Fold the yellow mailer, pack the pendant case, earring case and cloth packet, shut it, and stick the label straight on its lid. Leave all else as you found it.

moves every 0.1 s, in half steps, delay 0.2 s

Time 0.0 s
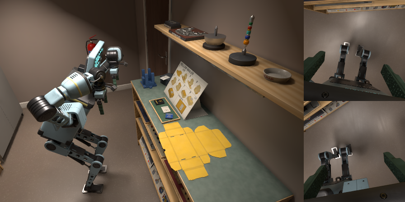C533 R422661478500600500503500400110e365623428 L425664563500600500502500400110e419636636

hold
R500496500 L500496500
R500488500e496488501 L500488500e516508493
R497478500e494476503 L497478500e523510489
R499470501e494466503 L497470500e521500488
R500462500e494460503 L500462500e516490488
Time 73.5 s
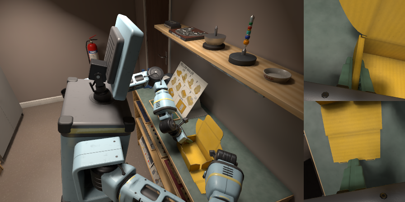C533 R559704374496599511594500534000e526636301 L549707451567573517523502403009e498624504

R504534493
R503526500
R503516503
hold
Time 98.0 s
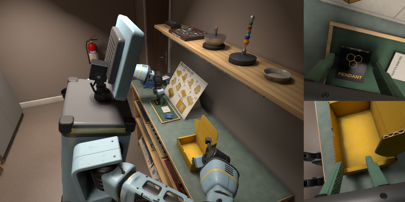C533 R548696406485578561597500524044e528632303 L509706560508600502530500405076e432626551

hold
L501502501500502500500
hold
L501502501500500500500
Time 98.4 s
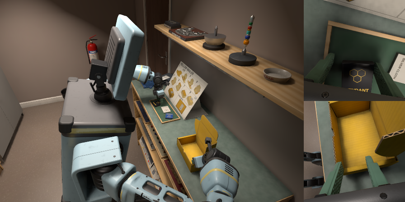C533 R548696406485578561597500524044e528632303 L509708560508600502530500404076e432627551

L501498501
L501478501
L503456500
L503446500
L501452499
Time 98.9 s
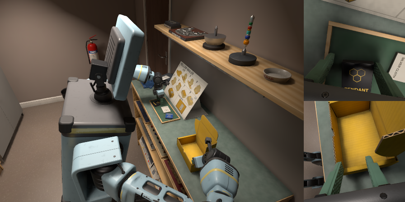C533 R548696406485578561597500524044e528632303 L508705560508600502529500404076e430626551

L503472500
L503492500
hold
hold
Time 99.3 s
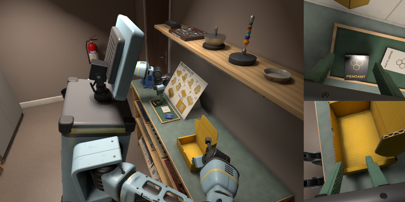C533 R548696406485578561597500524044e528632303 L508696560508600503529500404076e429625551

L488506487500486500500
L475514474500472500500
L478520477500476500500
L486524486500484500500
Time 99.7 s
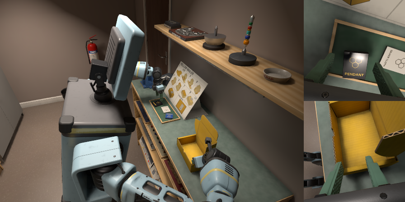C533 R548696406485578561597500524044e528632303 L506697557508600503539500408076e426626551

L496532493
L500540497
L501538501
L501530501e508498500
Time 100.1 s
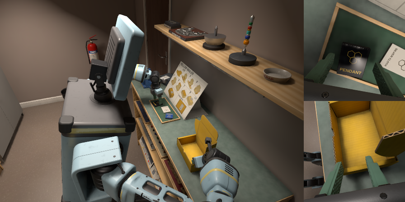C533 R548696406485578561597500524044e528632303 L504703555508600504546500411076e425627551

L503516500
L503504500
hold
hold
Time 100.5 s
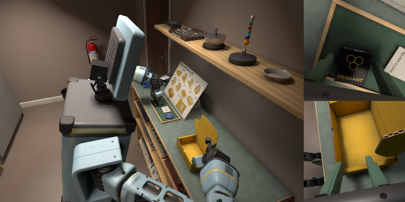C533 R548696406485578561597500524044e528632303 L504708555508600504545500411076e427627551

L501502501500500500460
L501502501500500500460
L501502501500500500460
L501502499500500500460
L501502499500500500490
L501502499499500501490
